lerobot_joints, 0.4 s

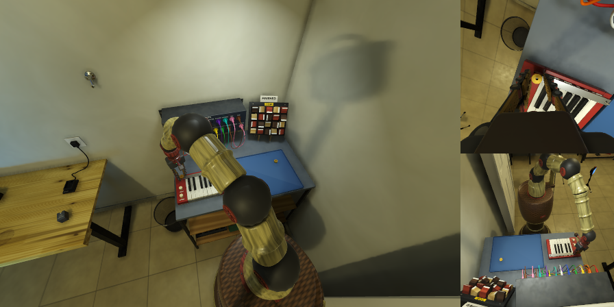R joints -7 37 29 74 0 41 1, 686 81 72, 0 0 -100, 10 -99 0, 30. Torso joints 273. Base. Camera 45 150 960, 54 -36 -76, -55 -84 0
{"j1.pos": -6.9, "j2.pos": 36.6, "j3.pos": 28.7, "j4.pos": 73.8, "j5.pos": 0.1, "j6.pos": 40.8, "j7.pos": 0.9, "grip.pos": 22, "t1.pos": 272.7, "forward.pos": 0.0, "left.pos": 0.0, "turn_left.pos": 0.0}

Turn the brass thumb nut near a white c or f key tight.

{"j1.pos": -6.9, "j2.pos": 36.7, "j3.pos": 28.8, "j4.pos": 73.5, "j5.pos": 0.2, "j6.pos": 41.1, "j7.pos": -56.9, "grip.pos": 22, "t1.pos": 272.7, "forward.pos": 0.0, "left.pos": 0.0, "turn_left.pos": 0.0}
